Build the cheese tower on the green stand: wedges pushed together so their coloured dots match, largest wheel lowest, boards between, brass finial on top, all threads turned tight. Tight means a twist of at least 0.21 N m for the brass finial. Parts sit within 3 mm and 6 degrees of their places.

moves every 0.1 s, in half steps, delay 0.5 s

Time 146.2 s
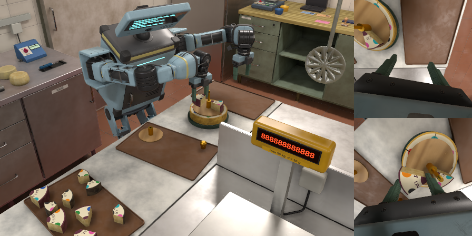C533 R528715632500600500583500556064e467664587 L585700662500600500579500561082e581666737

R500518500
R500508500500500500510
R500502500500500500509
hold
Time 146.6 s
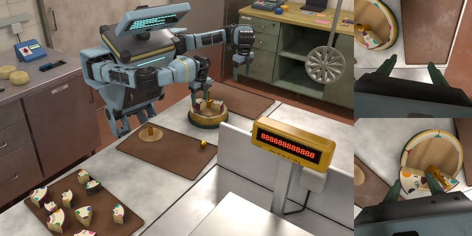C533 R528723632500600500583500556064e467668586 L585700662500600500579500561082e581667737

hold
R500498500501500498500
R500490500506500490500
R500482500512502483500
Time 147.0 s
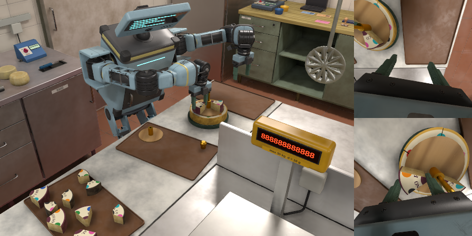C533 R528727632500600500583500556074e467669586 L585699662500600500579500561082e581667737

R500482500515502478500
R502486501515500478500
R508492506509500486500
R510498508503500495489
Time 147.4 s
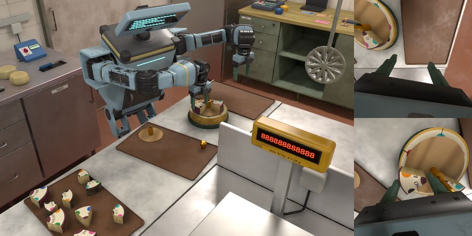C533 R528726632503600502583497556073e466669585 L585700662500600500579500561082e581667737

R510502508
R507502504
R505502503
R503500503
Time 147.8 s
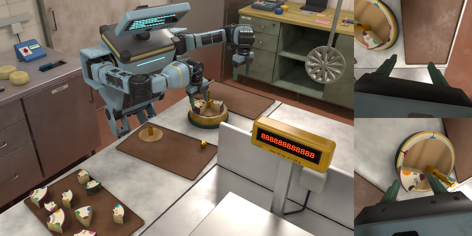C533 R529723632517598511582479554073e460671578 L585699662500600500579500561082e581667737

R500498500
R495498497
R495498497
hold
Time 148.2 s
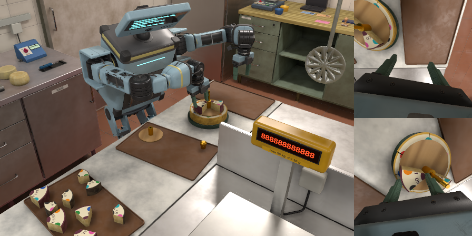C533 R530723633517598511582479554062e461671579 L585700662500600500579500561082e581667737

hold
hold
R492490494
R482476484500502500517
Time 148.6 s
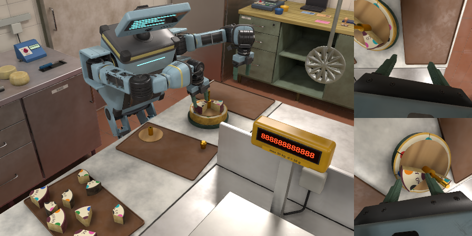C533 R530723633517598511582479554062e461671579 L585700662500600500579500561082e581667737

R460464462500506500500e461474466
R437460443499508502500e439470451
R417470427498510507500e423478444
R410488423494510510500e418488448
R407498419493510512500e415492452
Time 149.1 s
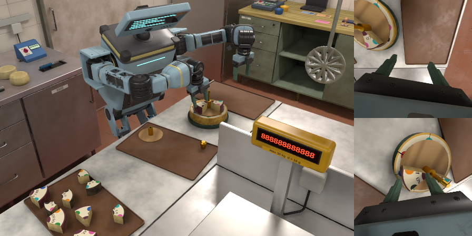C533 R529721632517598511582479554062e459670577 L585700662500600500579500561082e581667737

R405502420493512514500e412494457
R404502418494512516500e409494462
R404502418494512516500
R405502420495510514500
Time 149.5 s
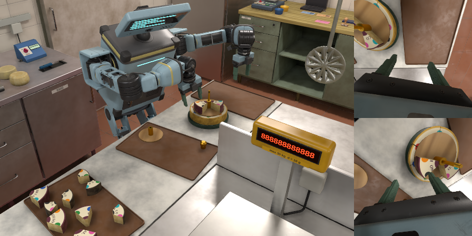C533 R514714619515598509585482549079e443665566 L585699662500600500579500561082e581667737

R407500421496510509500
R409500421498512507500
R409500421499512504500e386504494
R409500421500510502500e382502504
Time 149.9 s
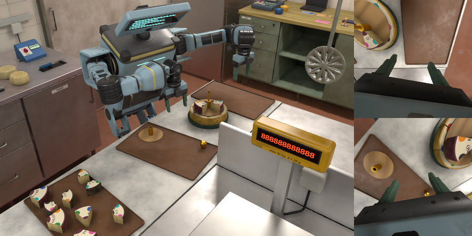C533 R494714602507600503590493542079e424664558 L585700662500600500579500561082e581667737

R409500421500510502500
R410502423499512502500
R409500421498512500500
R409500421500512500500
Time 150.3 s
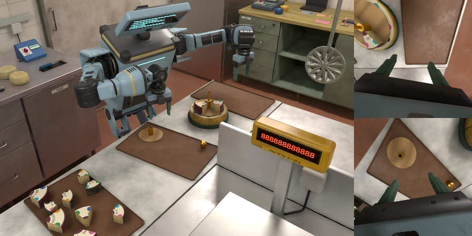C533 R474715585501600500594499534079e400666555 L585700662500600500579500561082e581667737

R410500423500510502500
R411500420499510502500
R411500420498512500500
R410500423500512500500
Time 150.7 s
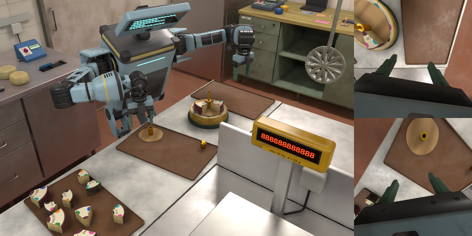C533 R454715568501600500596499526079e375668559 L585700662500600500579500561082e581667737

R409500421500512500500
R409500421498510500500
R412500422499510502500
R412500422500512502500
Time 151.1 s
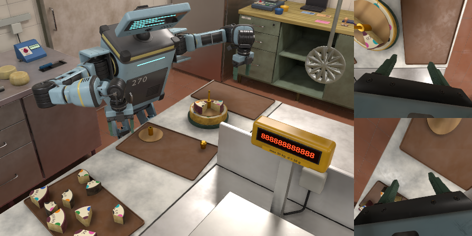C533 R434715552500600500598500519079e358671567 L585700662500600500579500561082e581667737

R412504422500512500500
R409518421498512500500
R409532421498510500500
R411544420498510500500
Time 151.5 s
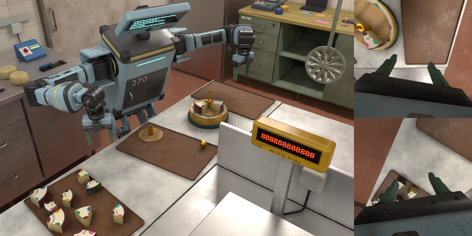C533 R414715535501600500599499510079e349673574 L585700662500600500579500561082e581667737

R411554420498512500500e509500487
R414560422499510502500
R418556423498508500500
R429550435500506500500
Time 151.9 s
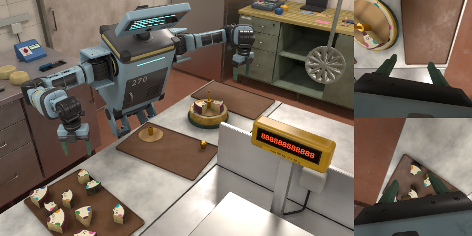C533 R394717518501600500600499501079e346674576 L585700662500600500579500561082e581667737

R444538447498504500500
R465524465
R486512483
hold
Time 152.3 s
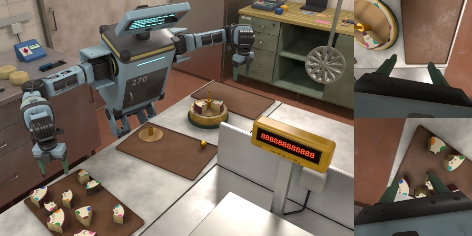C533 R375728501501600500600499494079e350675572 L585699662500600500579500561082e581666737

R501502498
hold
hold
hold
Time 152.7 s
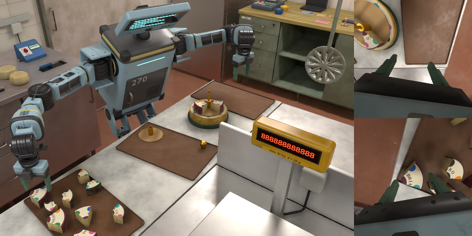C533 R364735492501600500600499491079e357677568 L585700662500600500579500561082e581666737

hold
hold
hold
R502512500500502500500
R502522500
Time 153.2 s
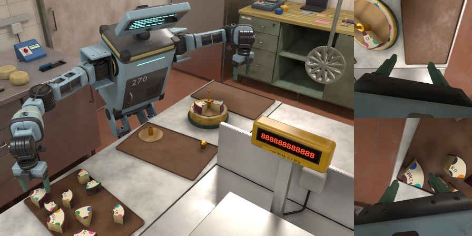C533 R364736491501600500600499491079e357677568 L585700662500600500579500561082e581666737

R500528500
R500526500
R500518500
R500508500500500500481
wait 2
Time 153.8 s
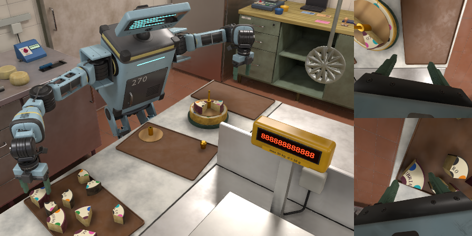C533 R364739491501600500600499490079e357678567 L585700662500600500579500561082e581666737

R500500500
hold
R500496500
R500488500
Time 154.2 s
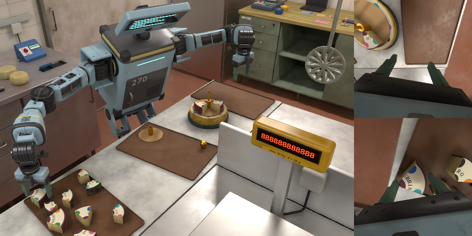C533 R364742491501600500600499491065e358679567 L585700662500600500579500561082e581666737

R500468502
R507450504
R529436518
R553432533500498500500e473474515
R576432550500496500500
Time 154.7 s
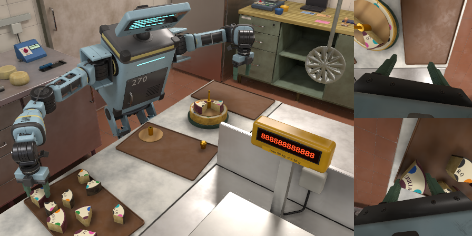C533 R364741491501600500600499490064e357679567 L585700662500600500579500561082e581666737

R595434562
R602436566502498500500
R606442567502496500500
R608456567502496500500
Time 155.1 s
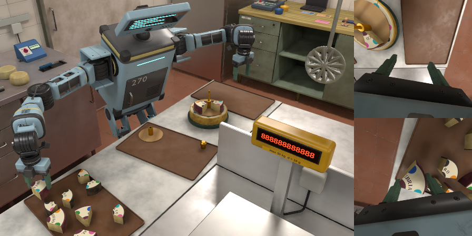C533 R370729495501600499600499491064e353675570 L585700662500600500579500561082e581667737

R606474567502496500500
R606488567
R607496569502496500500e526490481
R606500567
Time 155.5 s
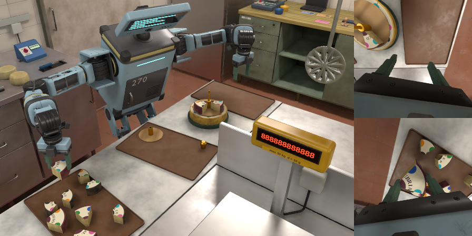C533 R391715508500600499600500494064e350672572 L585699662500600500579500561082e581667736

R608500567500496498500
R606500567
R606498567502496500500
R604500566502496500500e569486469
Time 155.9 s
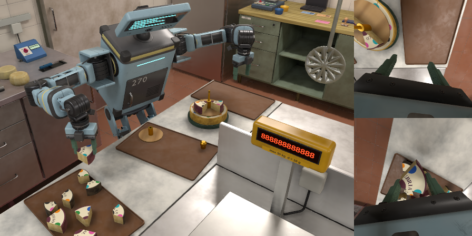C533 R414712523500600500600500496064e355671569 L585699662500600500579500561082e581667736

R604500566e574482472
R604498566500496498500
R604500566
R604500566500496500500
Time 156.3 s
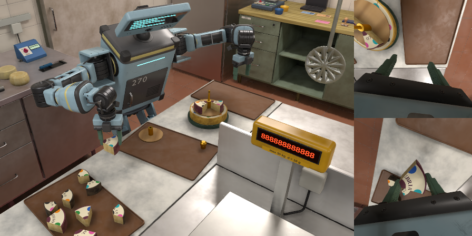C533 R437712537500600500600500499064e366670563 L585700662500600500579500561082e581667736

R604500566e600488487
R605498568500496500500e603486494
R604498566e605486502
R604498566500496498500e607490509
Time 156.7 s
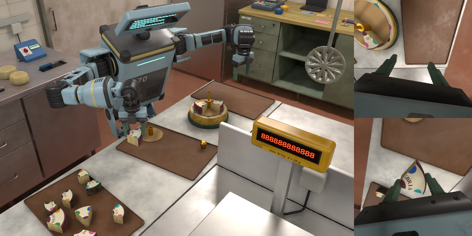C533 R459712551500600500600500501064e384667557 L585700662500600500579500561082e581666737

R604500566e609494517
R605498568501496498500e609494525
R604498566502496500500e607494534
R604500566500496500500e609496544
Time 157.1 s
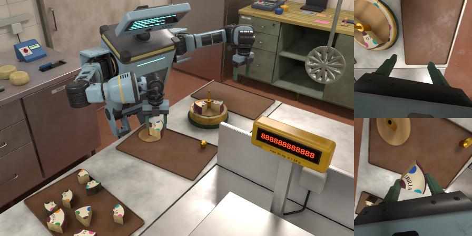C533 R482712565500600500600500504064e407664555 L585699662501600500579500561082e581667736

R604500566e607498553
R602500566500496498500e601496560
R599498563500496498500
R585498554
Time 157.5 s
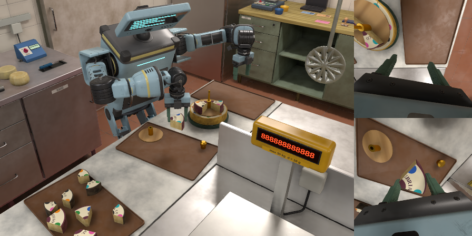C533 R502712578500600501600500506064e425663559 L585700662500600500579500561082e581667736

R567500541500498498500
R540498523
R519498510
R507498502
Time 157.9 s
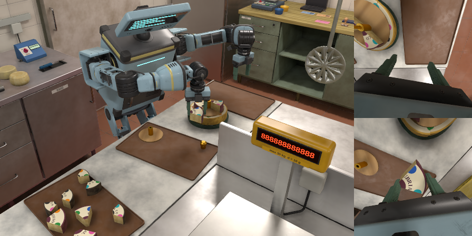C533 R527712593500600501600500509064e454662574 L585699662501600500579500561082e581666737

hold
hold
B500500501
B499499508
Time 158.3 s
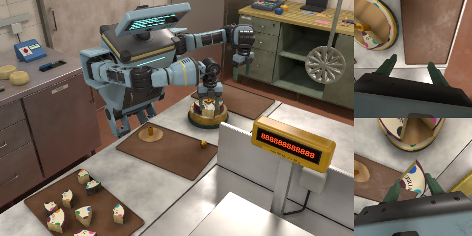C533 R537712600500600500600500510064e463663582 L585700662500600500579500561082e581667737

B498497521
B497496537
B497494550
B496493560
R500500500 B495492567
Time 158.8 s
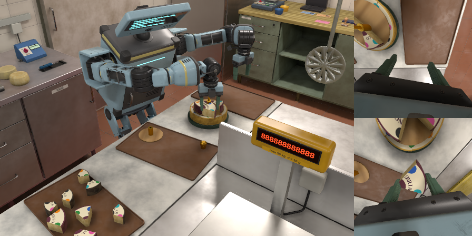C533 R538712600500600500599500510064e464663583 L585700662500600500579500561082e581667738

B495491571
B495491572
B495492568
B496493561
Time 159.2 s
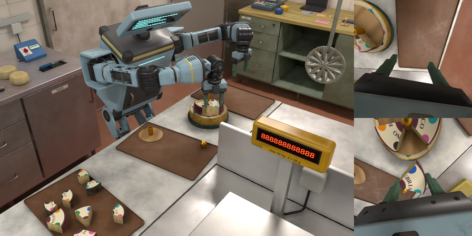C533 R545712612500600501598500522064e475663586 L585700679500600500571500570082e570667756

B497494551
B497495540
B498497525
B499499511
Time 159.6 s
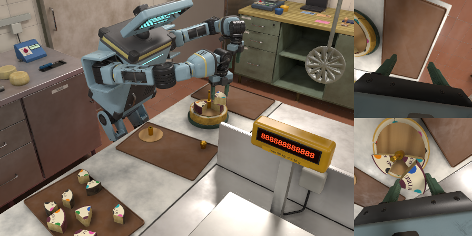C533 R555712634500600500591500542064e492663595 L579699709501600500555500584082e548667781

hold
hold
hold
hold
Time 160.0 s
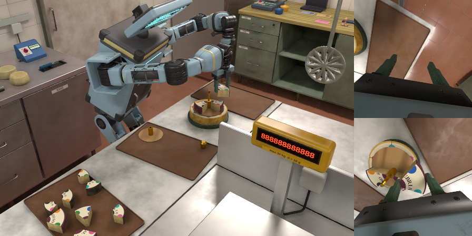C533 R558712650500600500584500555064e500663601 L571700728501600500542500591082e533667792

hold
hold
hold
R490502492
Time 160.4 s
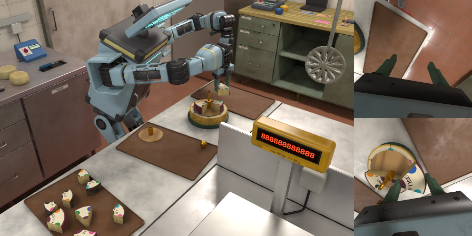C533 R559712651500600501583500555064e501663601 L571700729500600500542500591082e532667793

R478506487
R476512485
R481516488
R490510492
hold
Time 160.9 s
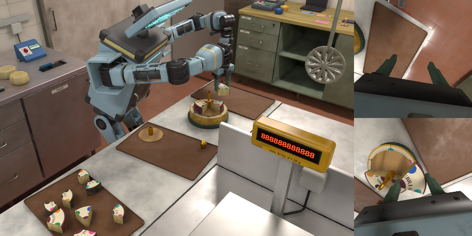C533 R558712651500600500583500555064e500663600 L571700729500600500541500591082e532667793

R500500500
hold
hold
hold
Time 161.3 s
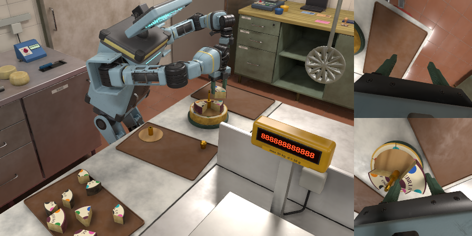C533 R554715648500600501583500555064e499665595 L571700729500600500542500591082e532667793

hold
R499510504
R499522504500498500500
R501536504
R500542502
R500540500
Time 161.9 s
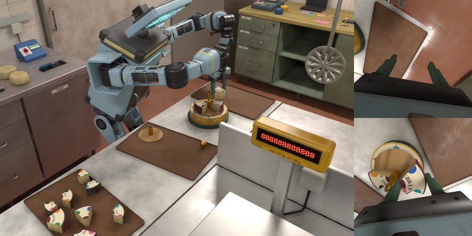C533 R554715648500600501583500555064e499665595 L571700729500600500541500591082e532667793

R500530500
R500516500
R500508500500500500510
R500502500500500500509
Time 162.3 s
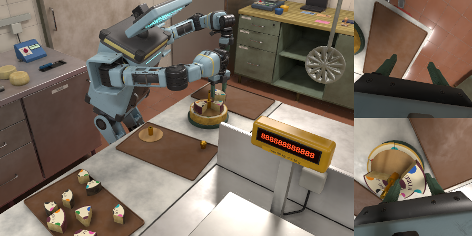C533 R554722649500600501583500556064e499669595 L571700729500600500541500591082e532667793

hold
hold
R500498500499500502500
R500490500492500510500
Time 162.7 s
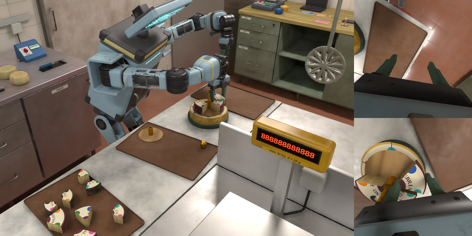C533 R554726649500600501583500556070e500671595 L571700729500600500541500591082e532667793

R500484498486500518500
R498482499485500522500
R498486499487500522500
R493492496491500514500
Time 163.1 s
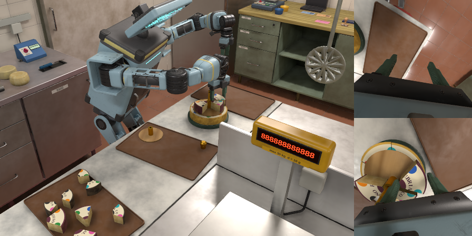C533 R554726649499600500583500556073e500671595 L571700729500600500541500591082e532667793

R487498491497500505489e499490496
R487500491
R490502492
R493504496
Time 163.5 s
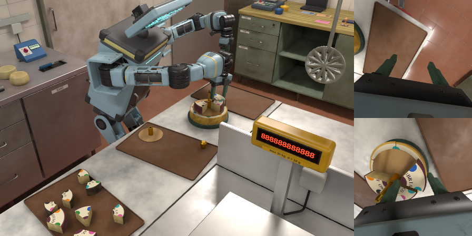C533 R553723649484598490581518555073e502669606 L571700729500600500541500591082e532667793

R495502497
R500498500
R505496503
hold
